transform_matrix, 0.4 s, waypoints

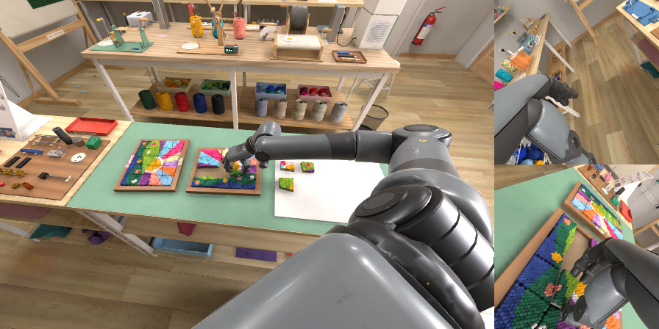R 529 -246 46, 7 -4 -100, 64 77 1, 43, tips 17 16 124, 26 76 124, 6 75 124, -14 43 56. L 483 477 309, 0 1 -100, -39 -92 0, 96, tips 17 13 122, 29 -106 123, 6 -107 125, -18 -107 121. Base. Head -31 50. Camera 115 -40 633, 54 -33 -77, -52 -85 0
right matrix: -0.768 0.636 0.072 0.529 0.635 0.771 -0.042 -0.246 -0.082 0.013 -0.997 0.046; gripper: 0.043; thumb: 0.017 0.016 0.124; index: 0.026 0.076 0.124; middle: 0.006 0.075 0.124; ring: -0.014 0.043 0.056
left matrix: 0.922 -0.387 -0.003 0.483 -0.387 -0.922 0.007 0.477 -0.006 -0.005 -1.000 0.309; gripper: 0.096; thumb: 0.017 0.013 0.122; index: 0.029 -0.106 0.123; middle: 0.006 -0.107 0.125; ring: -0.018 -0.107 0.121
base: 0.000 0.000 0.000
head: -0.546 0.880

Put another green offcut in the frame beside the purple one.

right matrix: -0.771 0.636 -0.005 0.530 0.637 0.771 -0.003 -0.250 0.002 -0.005 -1.000 0.042; gripper: 0.028; thumb: 0.018 0.027 0.122; index: 0.025 0.070 0.124; middle: 0.006 0.071 0.123; ring: -0.013 0.043 0.056
left matrix: 0.922 -0.387 -0.004 0.483 -0.387 -0.922 0.007 0.477 -0.006 -0.005 -1.000 0.308
